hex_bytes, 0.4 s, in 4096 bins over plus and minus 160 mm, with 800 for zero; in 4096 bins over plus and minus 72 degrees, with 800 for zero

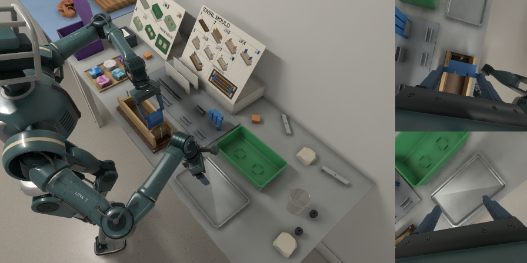R 27 949 536, 33 94 6, 18 0 -98, 98. L -182 920 795, 24 92 -30, -78 0 -62, 78. Base. Camera 1087, 0 80 60, 100 -1 0

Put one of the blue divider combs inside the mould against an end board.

8008008008008008001BF7807FE97180080080060C800800800
